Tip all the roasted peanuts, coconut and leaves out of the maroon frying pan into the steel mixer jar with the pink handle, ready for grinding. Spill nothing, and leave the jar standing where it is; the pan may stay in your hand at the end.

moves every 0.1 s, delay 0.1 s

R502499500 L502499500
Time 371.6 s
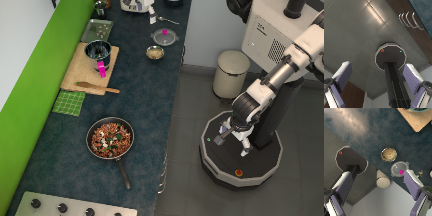C556 R486747543500600500443500582096e541667595 L564747379500600500443500582096e621654418

R502500500 L502501500
R502504500e498505497 L502505500e497507499
R502510500e499511497 L502511500e498514499
R502516500e499517497 L502517500e498520499
R502520500e498520497 L501521499e498523498
R502525500e497523497 L501526499e496525497
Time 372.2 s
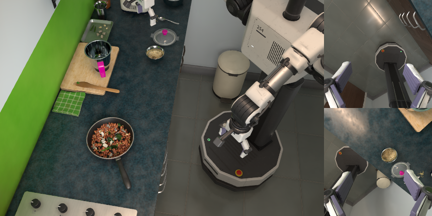C556 R486752543500600500443500582096e541674595 L564752379500600500443500582096e621660418

R502527500e496524497 L502527500e496526497
R501524500e497522497 L502524500e497524499
R502522500e498521497 L502522500e498524499
R502521500e499521497 L502521500e498524499
R502520500e499521497 L502520500e498524499
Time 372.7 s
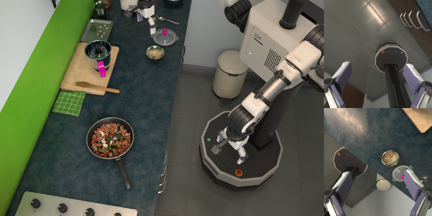C556 R486765543500600500443500582096e540686595 L564765379500600500443500582096e620672418

R502520500e499521497 L502521500e498524499
R502521500e499521497 L501522499e498524499
R502521500e499521497 L501521500e498524499
R502521500e499521497 L501521500e498524499
R502521500e499521497 L502521500e498524499
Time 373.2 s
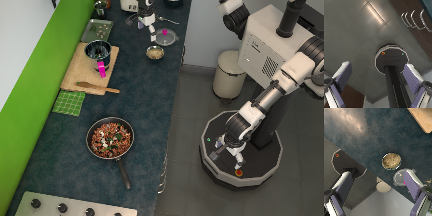C556 R486775543500600500443500582096e540695595 L564775379500600500443500582096e620681418

R502522500e498522497 L502523500e498525498
R501521500e499521496 L502521499e498524499
R501521500e499521496 L502521499e498524499
R502521500e499522497 L502522500e498524499
R502521500e499521497 L502522500e498524499
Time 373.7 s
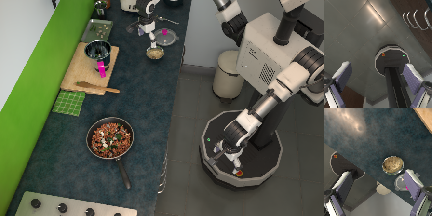C556 R486787543500600500443500582096e540708595 L564787379500600500443500582096e620694418

R502520500e499520497 L501520500e498523499
R502519500e499520497 L501520500e498523499
R502516500e500519496 L501517500e499522500
R502512500e501516496 L502513500e500520500
R501506500 L502506500e500512500
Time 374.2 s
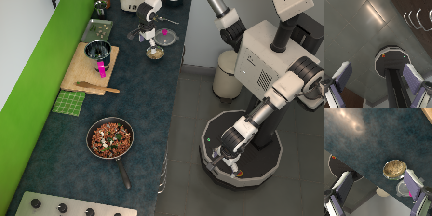C556 R486797543500600500443500582096e541718595 L564797379500600500443500582096e621705418

hold
hold
hold
hold
hold
R501500493499498501500
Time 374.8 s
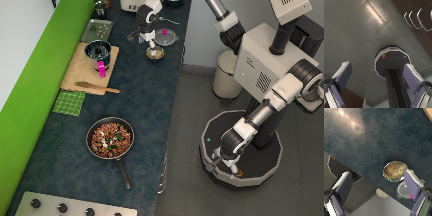C556 R486798543500600500443500582096e541719595 L564798379500600500443500582096e621706418

R500501485498496502500
R498502472497493503500
R496503460496490504496
R494504449494487506500
R494504442493485507491
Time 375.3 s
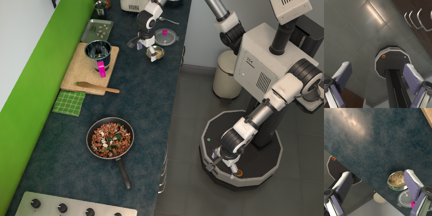C556 R484800528495600495432500573092e540711578 L564799379500600500443500582096e621706418

R494504440492484508500
R494503440492484508494
R494503440493484509500
R494502440493485509492
R494502440493485509500
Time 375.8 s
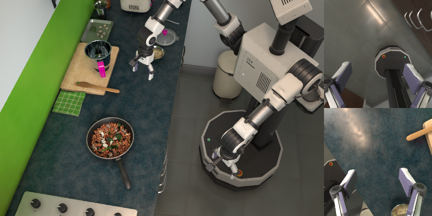C556 R480802498485597483415496553073e541705547 L564799379500600500443500582096e621705419

R494502440493485509492
R494503440494484510500
R494503440494484511493
R493504440494485511500
R493505441494486511495
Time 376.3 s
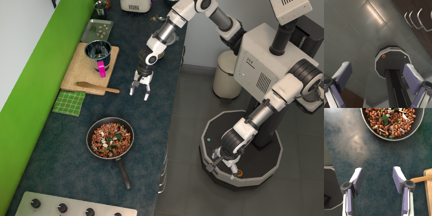C556 R476804470476593472406485532059e543708526 L564799379500600500443500582096e621705419

R493506441495485511500
R493507441495485512497
R492509441496486512500
R491511441496486513500
R490513442496486513500
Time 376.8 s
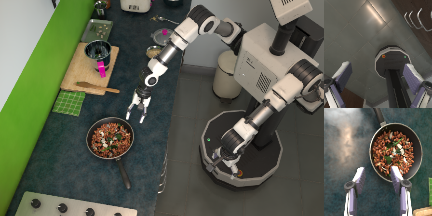C556 R471809437466585459406466508051e544721501 L564799379500600500443500582096e621705419

R490515444496486513500
R489517445497487514500
R489519446497488514500
R489519450498489514500
R490518457498490512500
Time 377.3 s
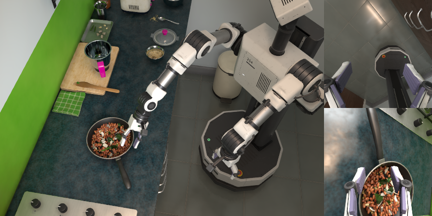C556 R466817412459576450415448491051e541737489 L564799379500600500443500582096e621705419

R493513469498493509500
R496509481498495506500
R498503492498498504500
hold
hold
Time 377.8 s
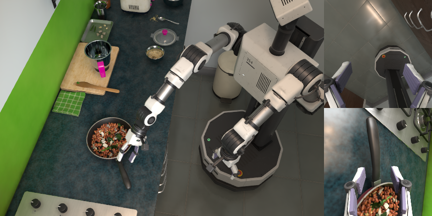C556 R463822400456571445423439484051e538751483 L564799379500600500443500582096e621705419

hold
R501499501
R501500501500500500497
R500503500
R497508497500500500497
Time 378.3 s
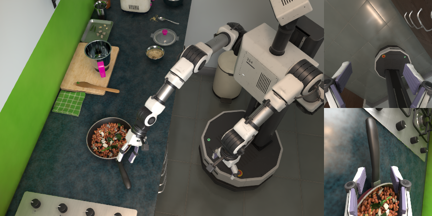C556 R463823400455570445423438484048e538752482 L564799379500600500443500582096e621705418

R494515493
R492521490
R491522489
R491519490500500500496
R493514492
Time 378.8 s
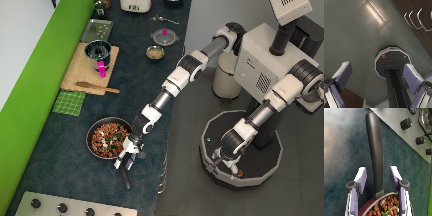C556 R458832395456571445422439484043e533769481 L564799379500600500443500582096e621705419

R495509495499501501500
R498504498499501501500
hold
hold
R503499503500500500497
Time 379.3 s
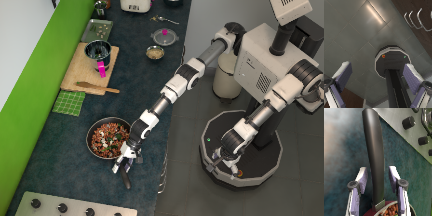C556 R456835392455571445423439485043e532779480 L564799379500600500443500582096e621705419

hold
hold
R502498503499500500460
hold
hold
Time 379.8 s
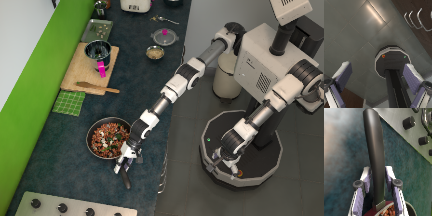C556 R456835393455571445422439485021e532778480 L564799379500600500443500582096e621705419

hold
hold
R502499504500498500500
R502499506500496500500
R503499509500493500500
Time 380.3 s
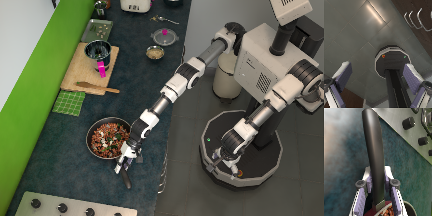C556 R457835393456570444423439484021e532777480 L564799379500600500443500582096e621705419

R503499512501490500500
R503499517501486500500
R503499521501483500500
R502499525500482499500
R501499527500481499500
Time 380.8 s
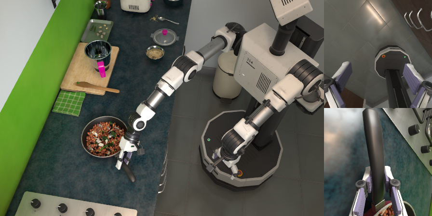C556 R457835399468570437428438468021e529769484 L564799379500600500443500582096e621705418

R500499528500480499500
R500499529500480499500
R498499530500481499500
R496499532500481499500
R495499532500481500500
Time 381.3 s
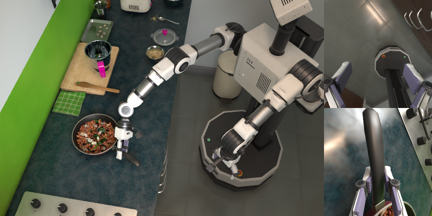C556 R456835414493570429444438444021e519767496 L564799379500600500443500582096e621705418

R494499531500482500500
R494499527500484500500
R495499523501488500500
R497499517501492500500
R499499511500495500500
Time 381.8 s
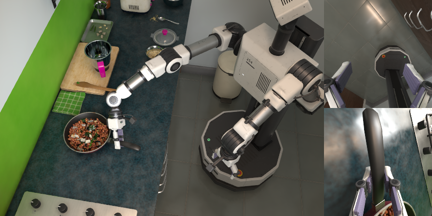C556 R453835425510570430460438432021e513777503 L564799379500600500443500582096e621705419

R501499507
R503499504500499500519
hold
hold
hold
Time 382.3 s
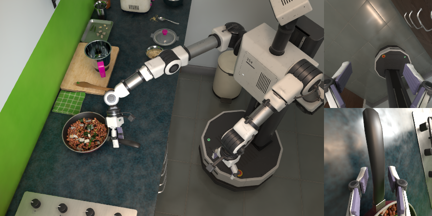C556 R452835426512570430461438432040e513780504 L564799379500600500443500582096e621705419

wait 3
R502498502502501501500
R502498502504503503500
R503498502508506507500
R503498503511508510500
R503496504513509513500
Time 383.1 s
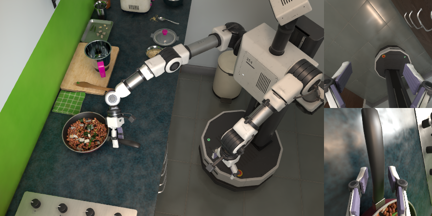C556 R452835427506574433461441430040e514773503 L564799379500600500443500582096e621705419

R502497504513509513500
R501497504513510514500
R500498504512510514500
R499497504511510515500
R499498504510511515500
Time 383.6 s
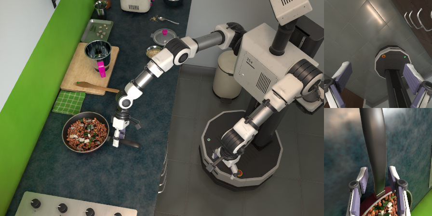C556 R452834428479585452461447424040e522755497 L564799379500600500443500582096e621705419

R499499503508512516500
R498499502506512516500
R498499502504511514500
R498499502501509512500
R498500501499508511500
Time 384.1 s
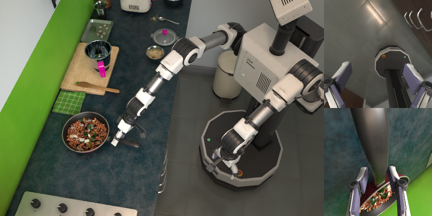C556 R450834429450581469460447425040e530750491 L564799379500600500443500582096e621705419

R498500501498508510500
R499500501497508508500
R499499502496507508500
R499499502495507508500
R499500502494507507497
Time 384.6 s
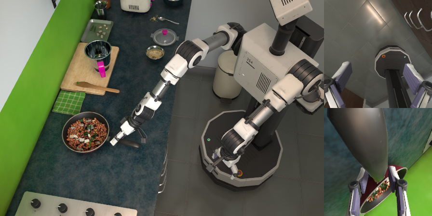C556 R449834429435571473460438433040e533750487 L564799379500600500443500582096e621705419

R500500502493507507500
R499500502491507507500
R499500501488508508500
R499500501486508508500
R498500500484507508500
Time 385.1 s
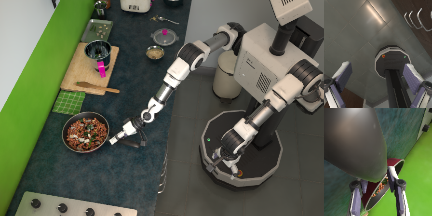C556 R448835430424559473461425447037e535751485 L564799379500600500443500582096e621705418

R496501499482507508500
R495502498481507507500
R494502498481506507500
R494500498481505507500
R495499499481504507500
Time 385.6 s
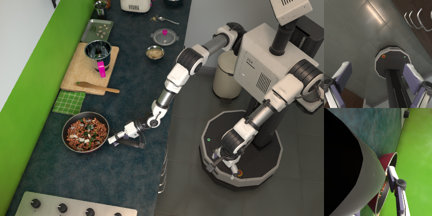C556 R446836428413538468468408479037e533759483 L564799379500600500443500582096e621705418

R497498500481504506500
R498498500482503506500
R499498500486502505500
R500498501490501504500
R500498501495501502500
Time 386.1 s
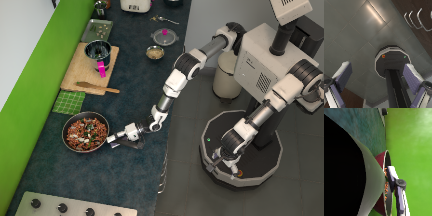C556 R444835428409519464476403508037e532765483 L564799379500600500443500582096e621705418

hold
hold
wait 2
R501499502
hold
R501498502
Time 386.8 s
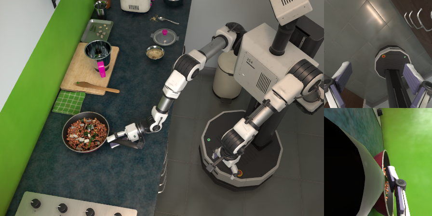C556 R444835428408517464477403511037e532766483 L564799379500600500443500582096e621705418

hold
hold
hold
R500499501499500500495
R499499501499501500463
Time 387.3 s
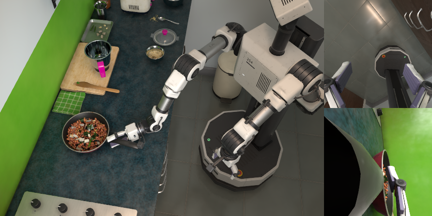C556 R444835428408517464477403511034e532765483 L564799379500600500443500582096e621705418

hold
hold
hold
R501496501
R501493501
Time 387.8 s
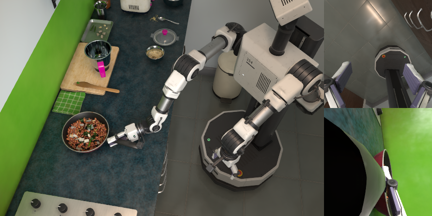C556 R443835428408518465477403512014e532766483 L564799379500600500443500582096e621705419

R501488501
R500480503
R500472507501501503500
R498470514501503503500
R497475518501505503500
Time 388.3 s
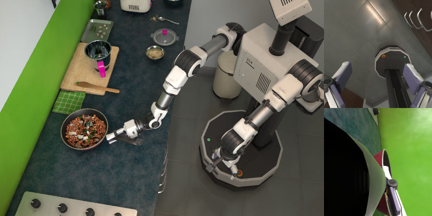C556 R443826430408519467476404513014e533757484 L564799379500600500443500582096e621705419

R496485518501505503500
R497493513501503503500
R498497508
hold
hold
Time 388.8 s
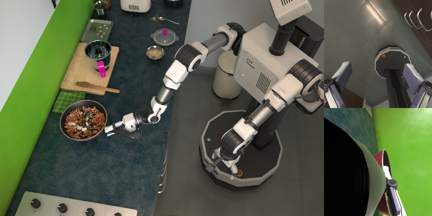C556 R441823436406519471477404514014e533754486 L564799379500600500443500582096e621705419

R502497501501501504500
hold
hold
R501497500501499503500
R501497501
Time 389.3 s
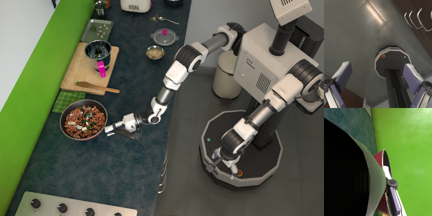C556 R441823436406518472478403514014e533754485 L564799379500600500443500582096e621705419

hold
hold
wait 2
R502496501
hold
hold
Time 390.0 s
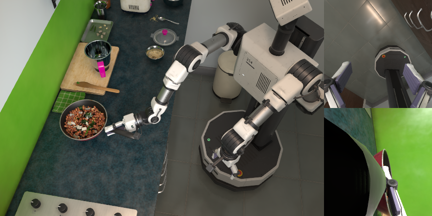C556 R442823436406517471478403514014e533754485 L564799379500600500443500582096e621705419

hold
R502494503502501502500
R503490507501502503500
R506482513501504503500
R508476520501505503500
R510466528500508503500
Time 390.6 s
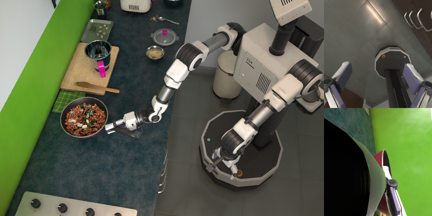C556 R443819439405517475479403514014e536748486 L564799379500600500443500582096e621705419

R511461534500509504500
R512458538499511504500
R512458540499512503500
R512458541498512501500
R511458540498511498500
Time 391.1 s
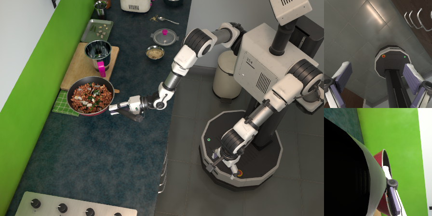C556 R448803455402515490483403519014e543733490 L564799379500600500443500582096e621705419

R510458540496511495500
R510457541495512493500
R509458541494512491500
R507459542493511489500
R505462541492510489500
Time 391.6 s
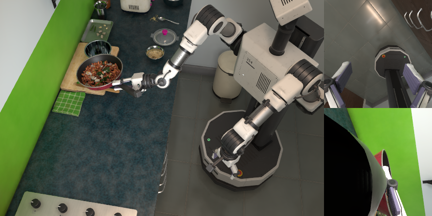C556 R453783475405529508475409533014e553713502 L564799379500600500443500582096e621705418

R504465542491510488500
R502470540491510488500
R501474537492509489500
R500480531493507491500 L501499500
R500484525494505493500
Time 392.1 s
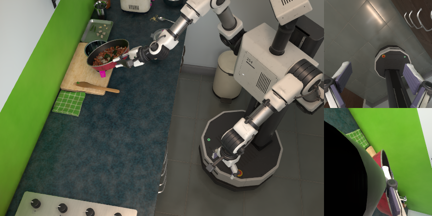C556 R454768495416552516463424554014e557700525 L564799379500600500443500582096e621705418

R501489517497503496500
R501492511499501498500
hold
hold
hold
